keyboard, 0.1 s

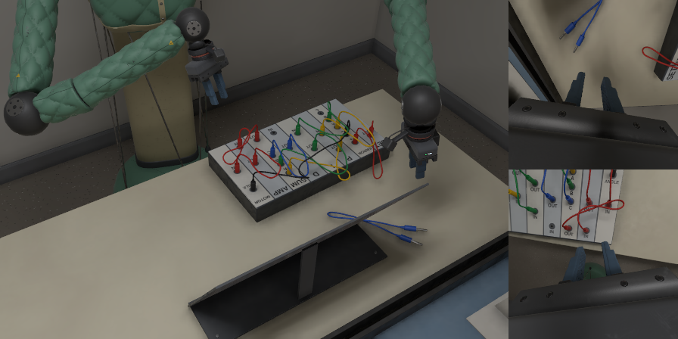R -99 903 1216, 29 93 -23, -62 0 -79, 29. L 406 951 983, 17 98 4, -19 -1 98, 29. Camera 1938, 0 70 72, 100 0 0

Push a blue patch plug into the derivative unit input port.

L> a1 f19 s10 e5 l3
